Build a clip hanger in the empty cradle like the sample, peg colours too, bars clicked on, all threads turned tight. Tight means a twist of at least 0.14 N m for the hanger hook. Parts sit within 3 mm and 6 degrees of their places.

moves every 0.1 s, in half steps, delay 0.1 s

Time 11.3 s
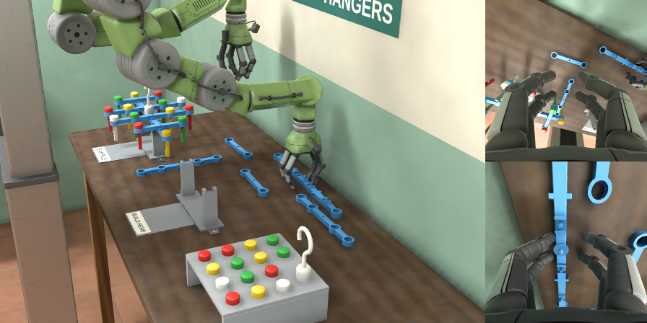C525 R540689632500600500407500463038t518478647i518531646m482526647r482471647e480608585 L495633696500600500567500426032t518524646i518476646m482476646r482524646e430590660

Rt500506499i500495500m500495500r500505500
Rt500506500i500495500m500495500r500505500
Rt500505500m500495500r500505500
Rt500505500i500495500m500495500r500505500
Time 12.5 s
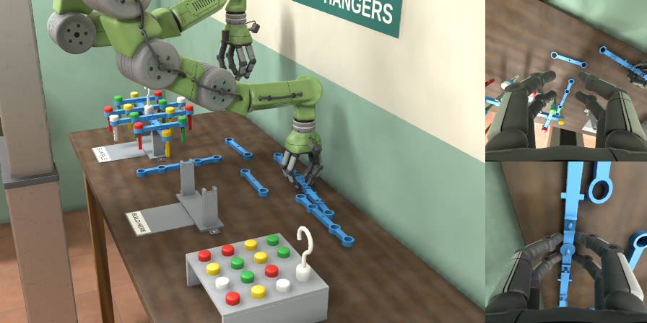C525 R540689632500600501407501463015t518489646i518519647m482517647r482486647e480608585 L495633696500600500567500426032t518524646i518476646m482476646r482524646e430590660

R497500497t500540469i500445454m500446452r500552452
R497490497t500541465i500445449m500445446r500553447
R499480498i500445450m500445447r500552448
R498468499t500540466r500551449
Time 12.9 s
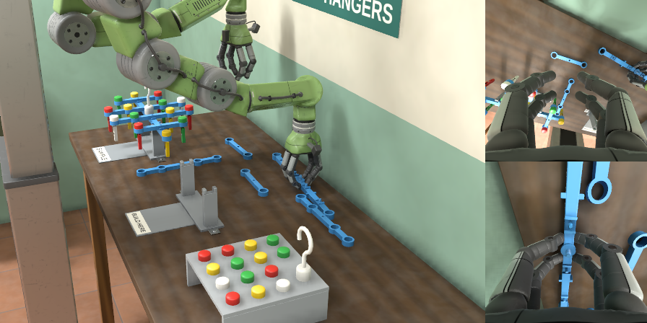C525 R540689631500600500407500463009t519493645i518517645m482514645r482490645e480608585 L496633696500600500567500426032t518524646i518476646m482476646r482524646e430590660

R498462499t500539467r500551450
R497472497
R499486498
hold
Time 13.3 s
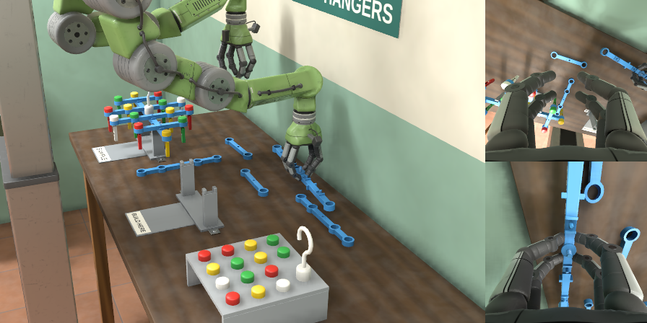C525 R540683632500600501407500463008t519493644i518518645m482514645r482490645e479607585 L495633696500600500567500426032t518524646i518476646m482476646r482524646e430590660

hold
hold
hold
hold
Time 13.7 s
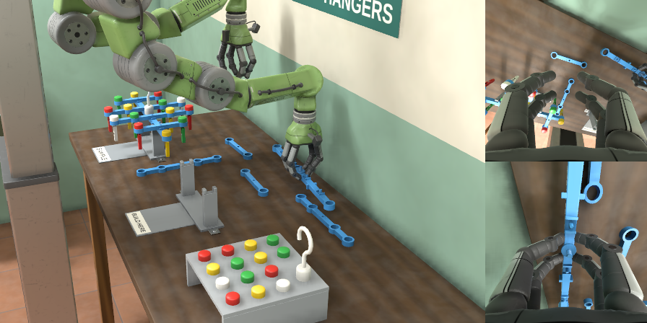C525 R540683632500600500407500463008t519493644i518518645m482514645r482490645e479607585 L496633696500600500567500426032t518524646i518476646m482476646r482524646e430590660

hold
hold
R496498499
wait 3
R477484493
R458468488t499539468m500445446r500551451
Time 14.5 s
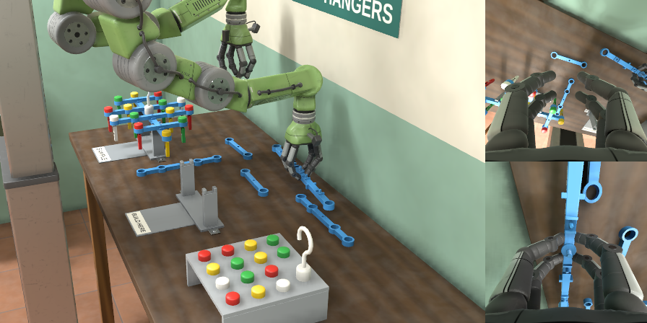C525 R539682632500600500407500463008t519493644i518518645m482514645r482490645e479607585 L496633696500600500567500426032t518524646i518476646m482476646r482524646e430590660

R440458485499498502500
R436454484499496502500
R428452483499494504500
R420448483497492503500
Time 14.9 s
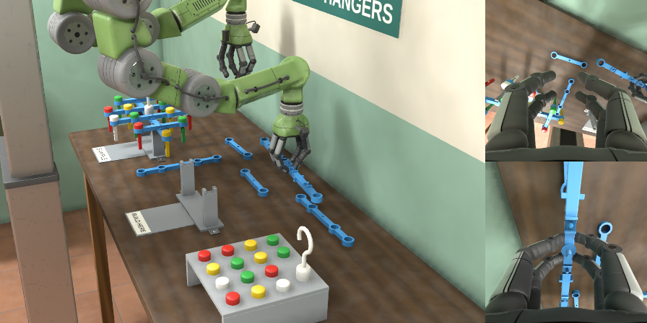C525 R529675629500600500408500462008t518493644i518517645m482514645r482490645e470610579 L495633696500600500567500426032t518524646i518476646m482476646r482524646e430590660

R406440479497492503500
R398434477497494503500
R402436478499494504500
R414444479499494504500
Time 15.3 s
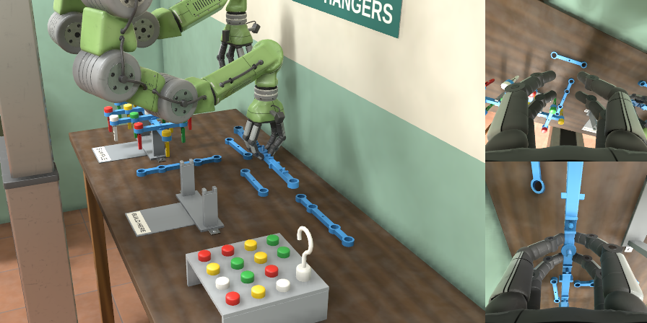C525 R511663625499600499410499457008t518493644i518517645m482514645r482490645e457610572 L496633696500600500567500426032t518524646i518476646m482476646r482524646e430590660

R436460484497496503500
R457474490497498503500
R478488496
R492496498r500550452
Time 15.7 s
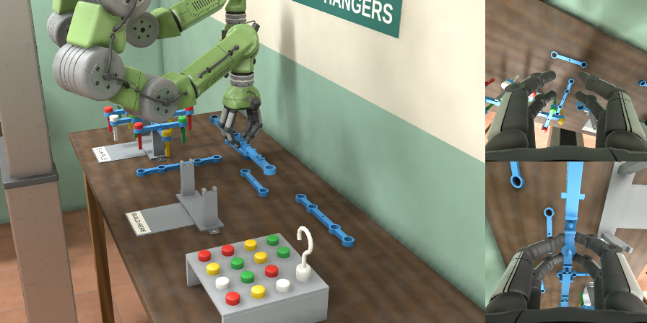C525 R498655622498600499411497455008t518493644i518517645m482514645r482490645e450607566 L495633696500600500567500426032t518524646i518476646m482476646r482524646e430590660

hold
hold
B499499500
B493493500
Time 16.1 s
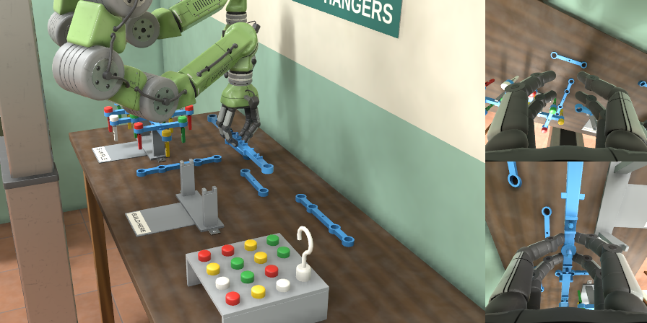C525 R497654622497600498411496455008t518493644i518517645m482514645r482490645e449607566 L496633696500600500567500426032t518524646i518476646m482476646r482524646e430590660

B483482500
B472471500
B466464501
B465464501
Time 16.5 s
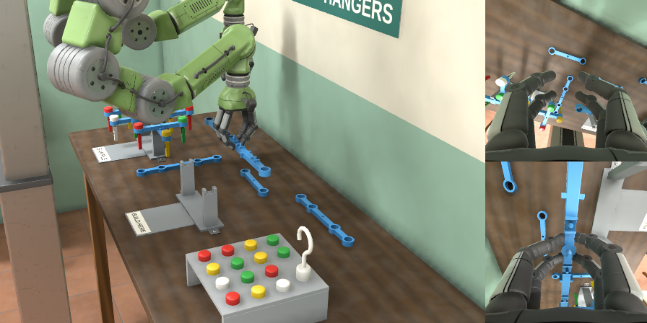C525 R494655616497600497411496455008t518493644i518517645m482514645r482490645e446607558 L493634690500600499567500426032t518524646i518476646m482476646r482524646e426590652

B470469500
B481480500
hold
hold
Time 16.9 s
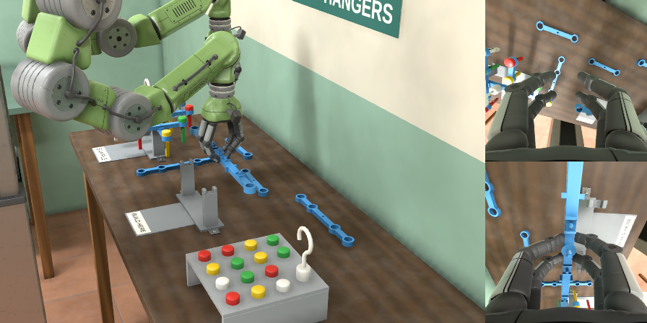C525 R486653595497600499411497455008t518493644i518517645m482514645r482490645e440607542 L484631669500600501567501426032t518524646i518476646m482476646r482524646e420590636

hold
hold
Rt500539467m500445445r500550453
hold
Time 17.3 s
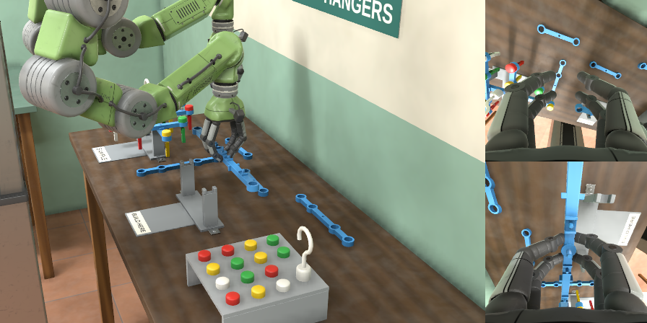C525 R488655600496600497411496454008t518493644i518517645m482514645r482490645e440607542 L487634674500600499568500426032t518524646i518476646m482476646r482524646e421590637

hold
hold
hold
hold
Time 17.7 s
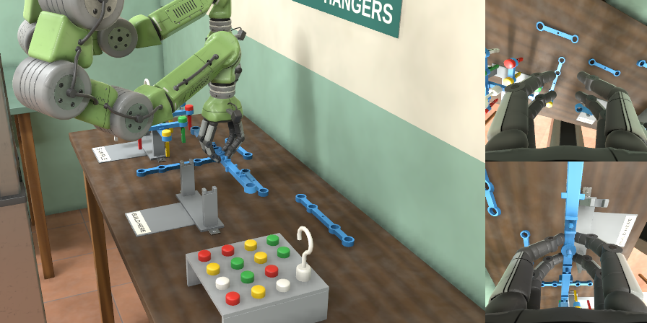C525 R487654597497600498411497455008t518493644i518517645m482514645r482490645e440607542 L485632671500600500567500426032t518524646i518476646m482476646r482524646e420590636

R477504502
R452508494
R432514489500498500500
R434516489
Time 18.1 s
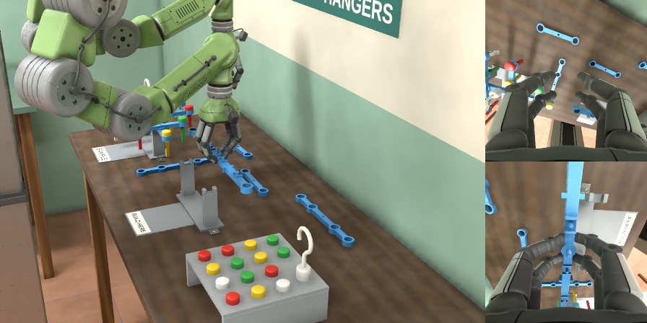C525 R483655598497600498411496455008t518493644i518517645m482514645r482490645e437608540 L486633673500600500567500426032t518524646i518476646m482476646r482524646e420590636

R452518492
R476516497
R491510502
hold
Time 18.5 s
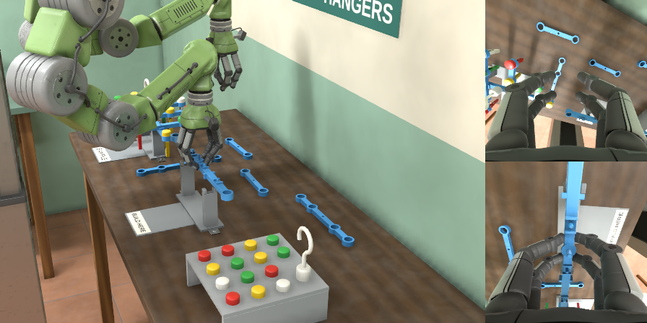C525 R473659597497600498411497454008t518493644i518517645m482514645r482490645e433610535 L485633672500600500568500426032t518524646i518476646m482476646r482524646e420590636

hold
hold
hold
hold
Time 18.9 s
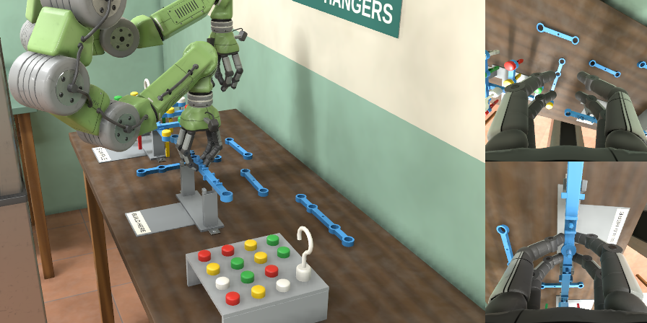C525 R473659597497600498411496454008t518493644i518517645m482514645r482490645e433611535 L486633672500600500567500426032t518524646i518476646m482476646r482524646e420590636

R498504493i500445449r500550454 L498504501500486500500
R497508489 L498512506500468500500
R496510491 L496518505500450500500
R497510495 L494518500500436500500
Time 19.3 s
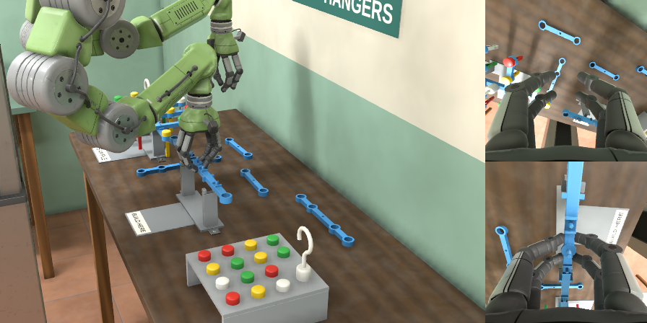C525 R473660596497600498411496454008t518493644i518517645m482514645r482490645e432611534 L486634673500600500575500433032t518524646i518476646m482476646r482524646e420591637

R496512499 L492520498500428500500
R496512499 L493520496500424500500
R498512499 L493522496500424500500
R499514498 L493522496500424500500
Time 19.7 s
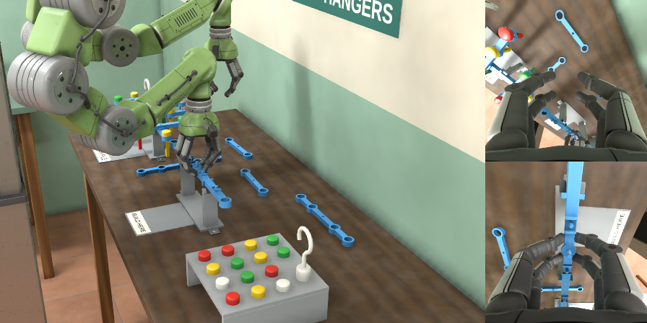C525 R473663596497600498411496454008t518493644i518517645m482514645r482490645e432612534 L485638673500600500597500476032t518524646i518476646m482476646r482524646e420597637

R501514498 L492522498500424500500e493520496
R499510498t500532478i500452466m500452463r500542469 L492520498502424501500
R498506499t500512494i500480492m500480491r500517492 L493520496502424501500
Rt500499500i500500501m500500501r500501500 L493522494500424500500
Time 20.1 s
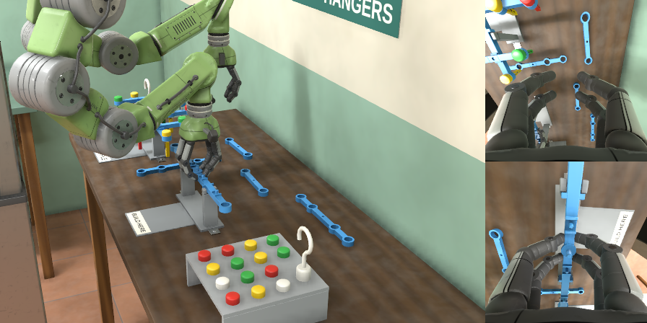C525 R473665596497600498411496454009t518493644i518517645m482514645r482490645e432613534 L483643673500600500596500529032t518524646i518476646m482476646r482524646e419602636

R499500498t500499500i500501500m500501500r500499500 L493522496500424500500
R499500498t500499500i500501500m500501500r500499500 L494522498500422500500
Rt500499499i500501499m500501499r500499499 L494522498500422500500
Rt500493500i500505500m500505500r500494500 L493522496501424498500
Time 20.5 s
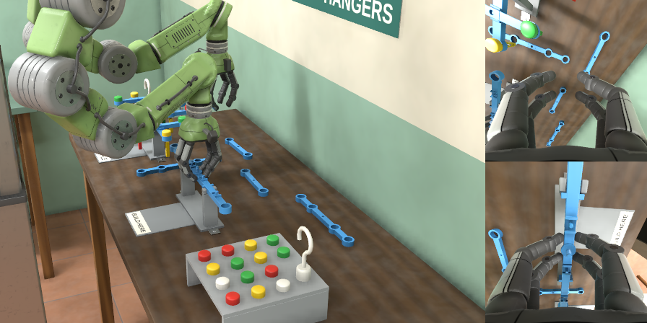C525 R473666596497600498411496454014t519490645i518520646m482517646r482487646e432613534 L482648672500600500567500574032t518524646i518476646m482476646r482524646e418607636

R498496499t500483501i500512500m500512500r500486501 L493520496500424500500
R498486499 L493522496500424500500
R498460499t500491501i500505500m500506500r500492501 L492520498500424500500
R501442498t500501500i500496500m500497500r500501500 L492522498500426500500
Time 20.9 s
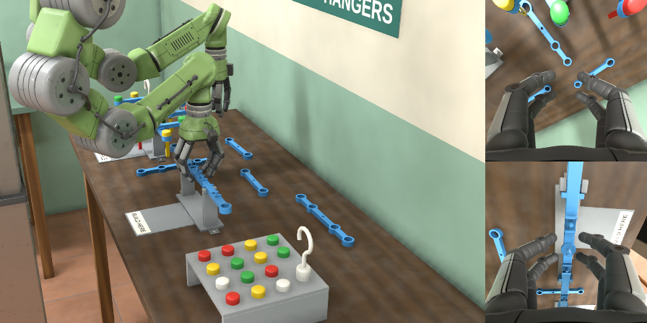C525 R473665596497600498411496454037t519476646i518529646m482526646r482476646e432613534 L481652672500600500519500598032t518524646i518476646m482476646r482524646e417613635

R515450498i500496500m500496500r500503500 L492518498500432500500
R537472496500502500500t500503500i500496500m500496500 L495516496500442500500
R574490496t500499500i500499500m500501500r500500501 L497512497500458500500
R605496497501504498500t500507498i500487497m500488497r500512496 L499508498500470500500
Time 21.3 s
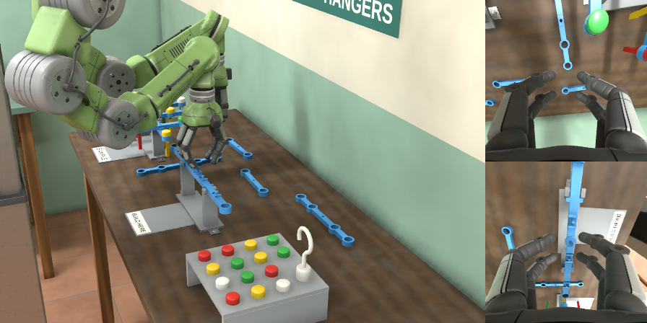C525 R476656596497600498411496454034t519477646i518527646m482524646r482477646e434609536 L480657672500600500472500596032t518524646i518476646m482476646r482524646e416617635

R629504493501504498500t500500501i500499500m500499500r500501500 L499504498500484500500
R639510488501504496500t500505499i500493498m500493498r500508497 L499500498500494500500
R640520482501504496500t500497502i500503502m500505502r500494502
R635530479501504496500
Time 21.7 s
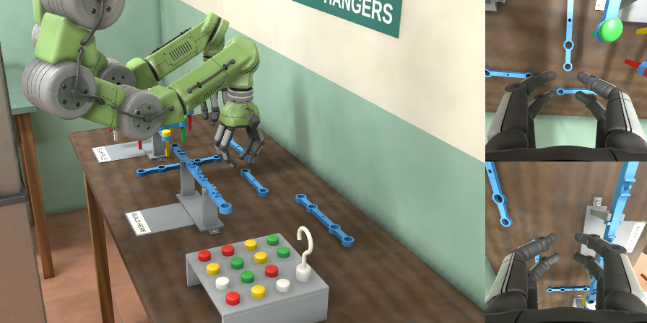C525 R500657595497600498410496456026t519479646i518521645m482519645r482482645e446607545 L480658671500600500458500591032t518524646i518476646m482476646r482524646e416619635

R632542474501504496500t500497501
R628552468502504494500
R621560464502504494500
R606564464502504494500
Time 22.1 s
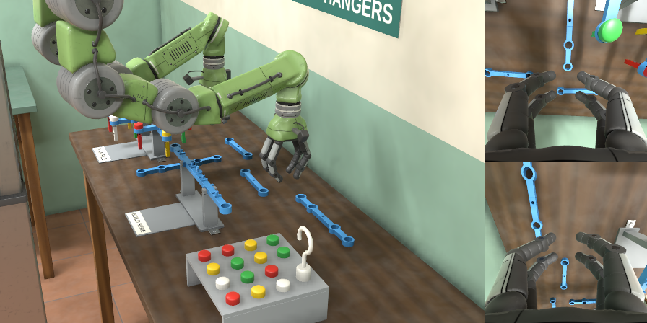C525 R528665590498600499409497459030t519477647i518523647m482523647r482477647e463607550 L480658671500600500458500591032t518524646i518476646m482476646r482524646e416619635

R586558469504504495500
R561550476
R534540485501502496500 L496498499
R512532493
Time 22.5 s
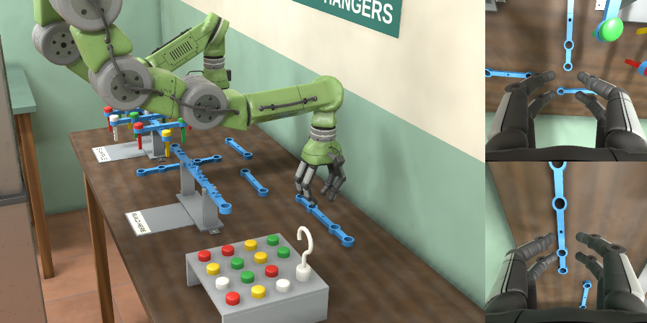C525 R546677584499600500408499461030t519477647i518523647m482523647r482477647e477605551 L480658671500600500459500591032t518524646i518476646m482476646r482524646e416619635

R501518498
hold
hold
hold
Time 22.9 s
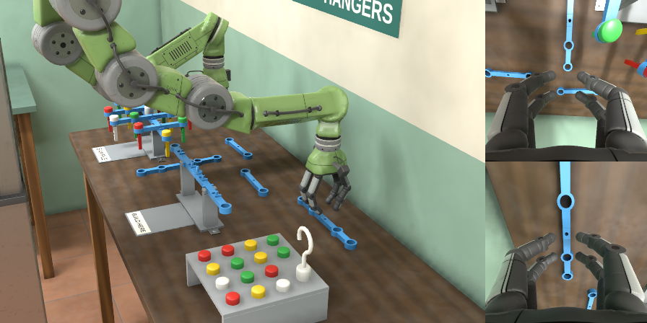C525 R548681583500600500408500461030t519477647i518523647m482523647r482477647e479605552 L480658671500600500459500591032t518524646i518476646m482476646r482524646e416619635

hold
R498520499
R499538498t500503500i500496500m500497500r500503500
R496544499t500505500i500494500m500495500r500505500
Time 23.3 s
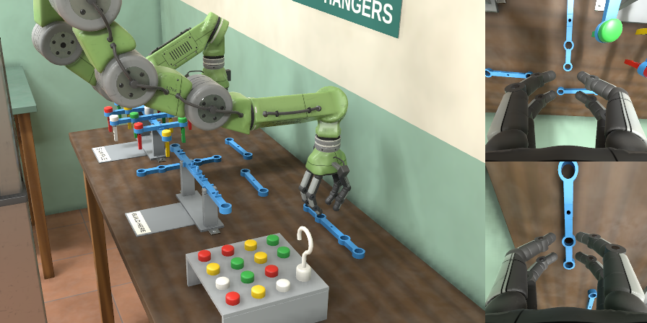C525 R548682583500600500408500461030t519477647i518523647m482523647r482477647e479605552 L480658671500600500459500591032t518524646i518476646m482476646r482524646e416619635

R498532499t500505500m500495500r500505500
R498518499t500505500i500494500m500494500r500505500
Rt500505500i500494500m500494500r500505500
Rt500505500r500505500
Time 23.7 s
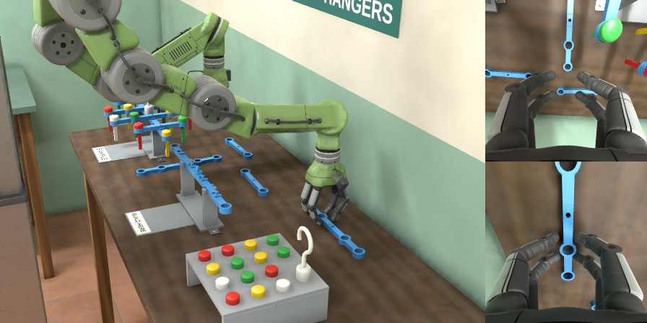C525 R549689583500600500408500461019t519483647i518518647m482518647r482482647e480606552 L480658671500600500459500591032t518524646i518476646m482476646r482524646e416619635

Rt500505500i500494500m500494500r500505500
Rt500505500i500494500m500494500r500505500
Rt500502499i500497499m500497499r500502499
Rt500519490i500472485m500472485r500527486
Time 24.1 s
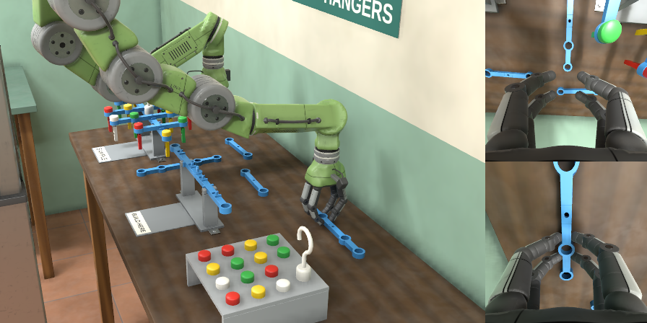C525 R548689583500600500408500462011t519487647i518515648m482514647r482486647e481606552 L480658671500600500459500591032t518524646i518476646m482476646r482524646e416619635

R499502498t500534477i500452463m500453463r500546464
R496480499t500543464i500445444m500445444r500554445
R487452502501504498500t500541465i500445445m500446446r500553446
R462424516501522498500t500541466i500445446r500552448
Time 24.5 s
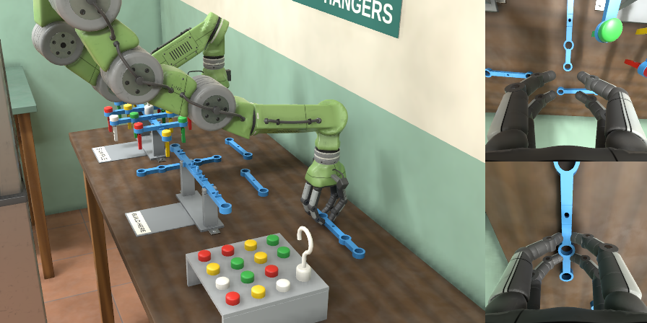C525 R548688583500600500408500461007t519490645i518513646m482512645r482489645e480606552 L480658671500600500459500591032t518524646i518476646m482476646r482524646e416619635

R434412527500542500500t500539468r500552450
R412408537499558502500i500445445
R400412542499566502500
R392420544499568502500e434498498 Le504502501
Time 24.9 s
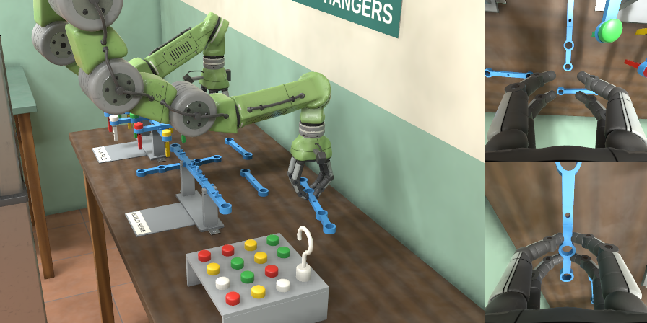C525 R537672588501600500401501486006t519491644i518513646m482512645r482490644e468608551 L480658671500600500459500591032t518524646i518476646m482476646r482524646e416619635

R384428542499570502500
R377438537499572502500
R370448533501572502500
R365460528501572502500
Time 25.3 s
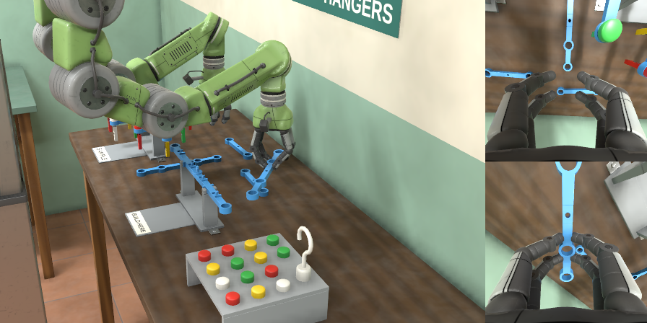C525 R515657596502600500406502534006t519491644i518513646m482512645r482490644e454609549 L480658671500600500459500591032t518524646i518476646m482476646r482524646e416619635

R362470525499572504500
R358484522499574504500e442498471 Le502502501
R364494517501572502500e445498466
R382510512501560502500e457510467
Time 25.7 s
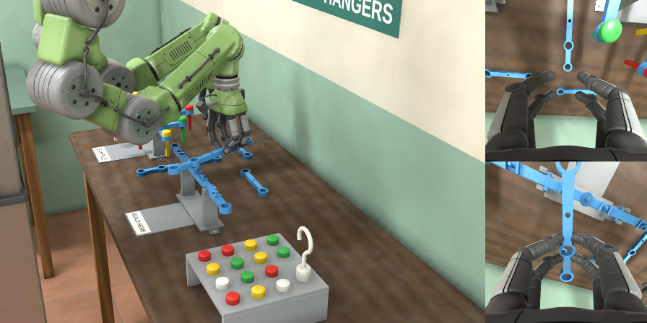C525 R487650602502600500434501575006t519491644i518513646m482512645r482490644e441611544 L480658671500600500459500591032t518524646i518476646m482476646r482524646e416619635

R410524508499542504500e473522478 Le500496500
R444534505499522504500e485524487
R475534501
R492524500501502502500
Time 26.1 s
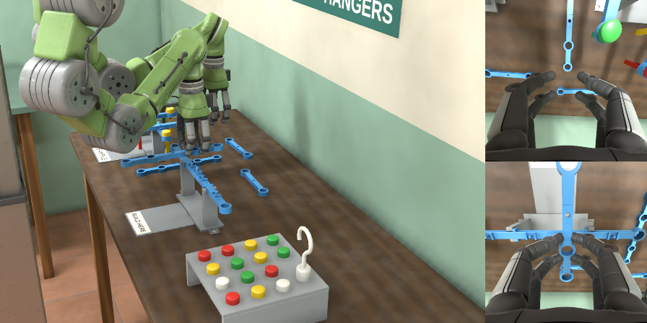C525 R469654604501600500460501592006t519491644i518513646m482512645r482490644e434614539 L480658671500600500458500591032t518524646i518476646m482476646r482524646e416619635

hold
hold
hold
hold
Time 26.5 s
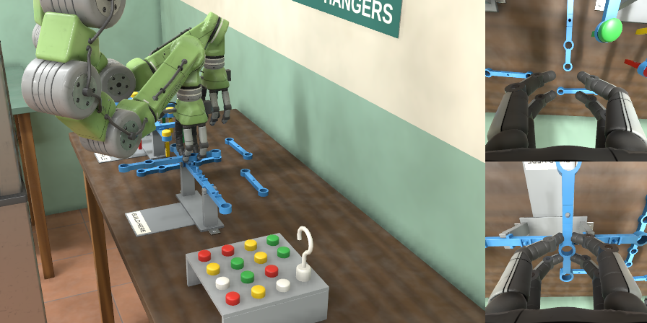C525 R468657604500600500461500592006t519491644i518513646m482512645r482490644e434616538 L480658671500600500459500591032t518524646i518476646m482476646r482524646e416619635

R517496507502498501500
R537494517503496503500
R552492523505496504500
R552494523505496504500t499539469i500445444m500446446r500552451
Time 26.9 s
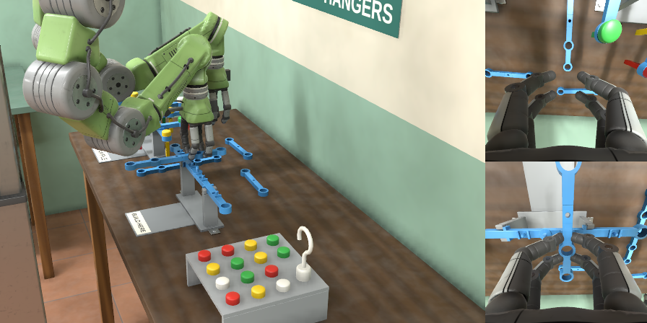C525 R472657606498600501460498592006t519491644i518513646m482512645r482490644e435615540 L480658671500600500459500591032t518524646i518476646m482476646r482524646e416619635

R537500517
R519506507
R506506500
hold
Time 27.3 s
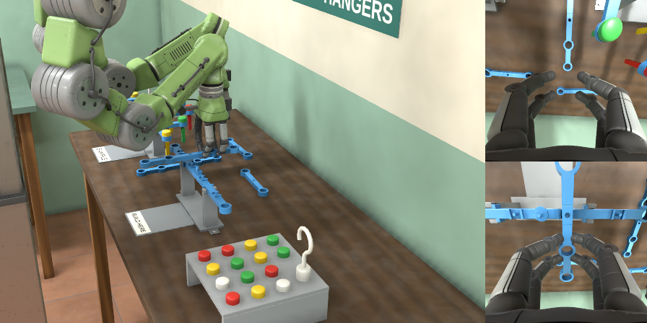C525 R480657610497600503458496591006t518491645i518513646m482512645r482490644e440615545 L480658671500600500459500591032t518524646i518476646m482476646r482524646e416619635

hold
hold
R498500499
hold
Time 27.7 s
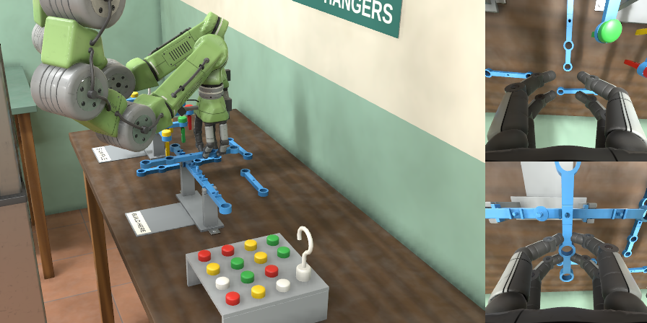C525 R480657609497600503459496591006t518491645i518513646m482512645r482490644e440615545 L480658671500600500459500591032t518524646i518476646m482476646r482524646e416619635

hold
hold
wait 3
R501504496
R503510497
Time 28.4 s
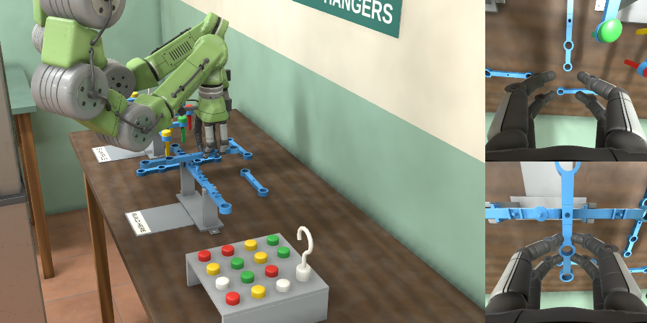C525 R479657610497600503458496591006t518491645i518513646m482512645r482490644e440615545 L480658671500600500459500591032t518524646i518476646m482476646r482524646e416619635

R501512496t500539470m500446445r500551452
R499512496
R499510498
R499512498
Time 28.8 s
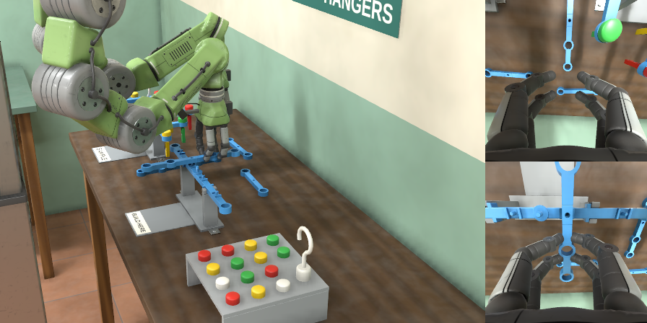C525 R480660609497600503458496591006t518491645i518513646m482512645r482490644e440616545 L480658671500600500459500591032t518524646i518476646m482476646r482524646e416619635

R499510498
R498506499t500531479i500452461m500453462r500543467
Rt500512494i500480491m500480491r500518492
Rt500499500i500500501m500500501r500501500
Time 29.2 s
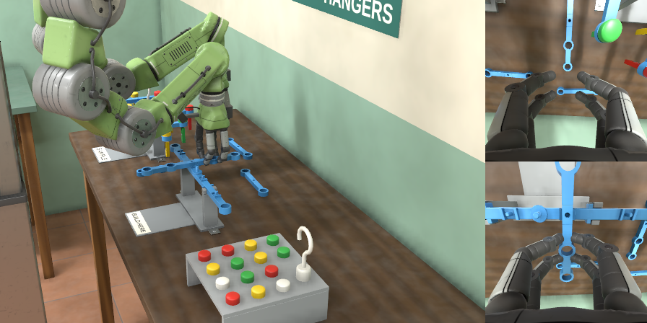C525 R480662609497600503459496591006t518491645i518513646m482512645r482489645e440617545 L480658671500600500459500591032t518524646i518476646m482476646r482524646e416619635

Ri500501500m500501500r500499500
Rt500499500i500502500m500501500
Rt500499499i500501499m500501499r500499499
Rt500495500i500505500m500505499r500495500
